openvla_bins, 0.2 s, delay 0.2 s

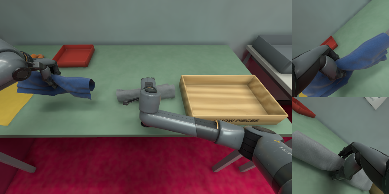R -1 -27 690, 1 32 95, 1 -95 32, 61, tips 17 6 125, 27 83 128, 6 85 127, -16 90 122. L -374 -66 572, 0 67 75, -4 75 -67, 10, tips 16 -25 124, 24 -53 126, 6 -50 126, -13 -49 122. Base. Head 0 49. Camera 535, 0 -66 -75

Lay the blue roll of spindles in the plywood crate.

128 128 127 126 127 129 224 128 129 128 128 128 128 128 129 127 128 128 128 128 128 128 128 128 128 0 128 128 128 128 128 128 128 128 128 128 128 128 128 128 128 128 128
